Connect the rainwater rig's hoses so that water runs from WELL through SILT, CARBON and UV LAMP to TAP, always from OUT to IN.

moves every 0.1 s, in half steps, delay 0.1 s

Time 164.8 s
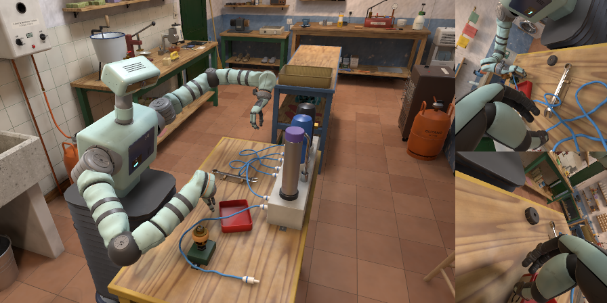C530 R483689473524597503488500599022t513522605i520557605m505557605e428662400 L533648561516598487562500578022t513478604i520443605m505443605e480611619

R509518502
R515504502
R519498503
R522496504
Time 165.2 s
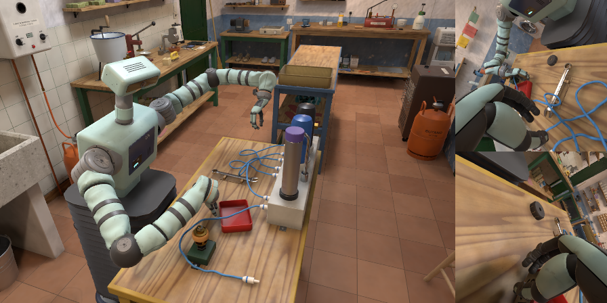C530 R486692474524597503487500599022t513522605i520557605m505557605e428664401 L533648562516598487562500578022t513478604i520443605m505443605e480611619

R522496504
R520496505
R520496505
R518496503
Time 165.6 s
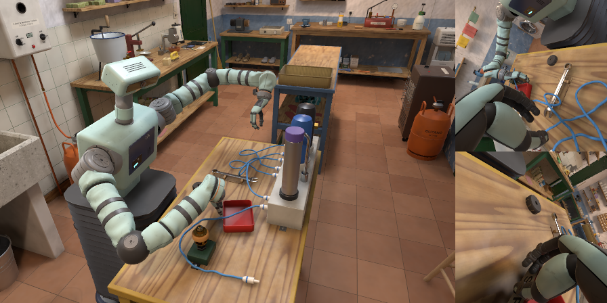C530 R491692475524597503487500599022t513522605i520557605m505557605e432664404 L533648562516598487562500578022t513478604i520443605m505443605e480611619

R504496501
R491494498
hold
hold
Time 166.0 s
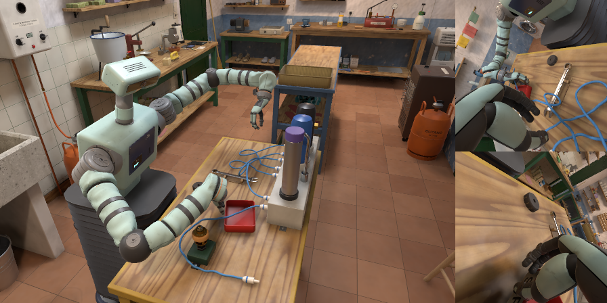C530 R492692475524597503487500599022t513522605i520557605m505557605e433663405 L533648562516598487562500578022t513478604i520443605m505443605e480611619

hold
hold
R498476499
R498454494
R502436477501506502500
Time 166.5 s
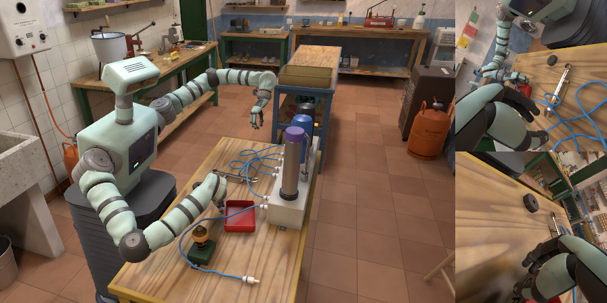C530 R492688475524597503487500599022t513522605i520557605m505557605e434660404 L533648562516598487562500578022t513478604i520443605m505443605e480611619

R505428453499510504500
R510440431500514506500
R512458416500516506500
R514472409500516506500
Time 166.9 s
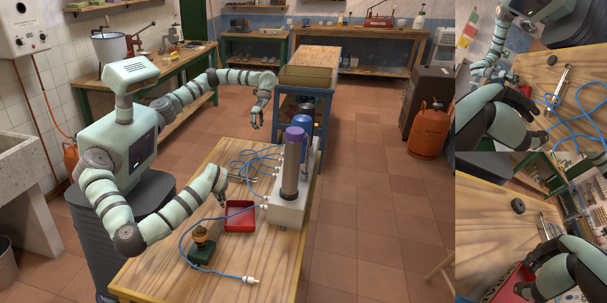C530 R494676463520598501496500600022t513522605i520557605m505557605e431650398 L533648562516598487562500578022t513478604i520443605m505443605e480611619

R515482406500516506500
R515490404500518506500
R515496404499518504500
R515498406499516504500
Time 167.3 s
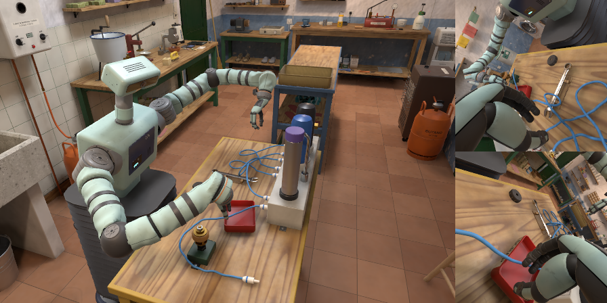C530 R498673445516599499507500600022t513522605i520557605m505557605e427647395 L533648561516598487562500578022t513478604i520443605m505443605e480611619

R515502406500516506500
R515506406500518506500
R515512406500518506500
R514522409500516506500
